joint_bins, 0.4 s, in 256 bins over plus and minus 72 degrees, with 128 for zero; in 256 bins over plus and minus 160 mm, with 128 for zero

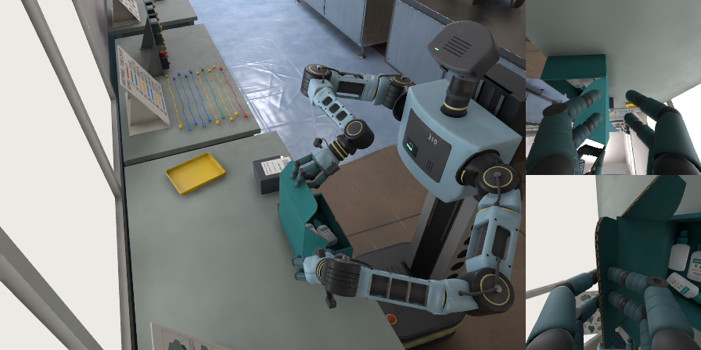R joints 100 28 -91 124 -135 94 95, 500 -29 1036, 82 1 -57, -57 0 -82, 0, tips 18 -12 128, 19 -1 122, -19 -1 123, -19 -12 129. L joints 63 51 -52 82 -71 81 23, 548 188 954, 6 -70 -72, 100 0 8, 32, tips 18 24 131, 19 -24 131, -19 -24 131, -19 24 131. Torso joints 635. Base. Camera 775 723 1820, -16 -71 -68, -96 28 -6

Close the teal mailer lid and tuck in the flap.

128 128 128 128 128 128 128 0 128 128 128 128 129 129 128 129 129 128 128 127 129 126 128 126 127 128 128 73 128 128 128 128 128 128 128 128 128 128 128 128 128 128 128 128
